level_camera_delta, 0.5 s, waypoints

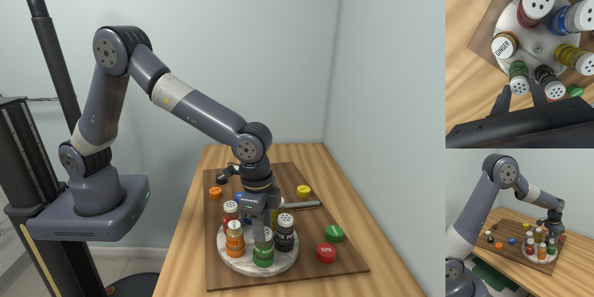R 71 430 449, 11 99 -5, 46 0 89, 37. Base. Camera 556, -3 43 90, 100 6 0

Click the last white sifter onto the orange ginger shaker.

R500490502500500501517 B500500500
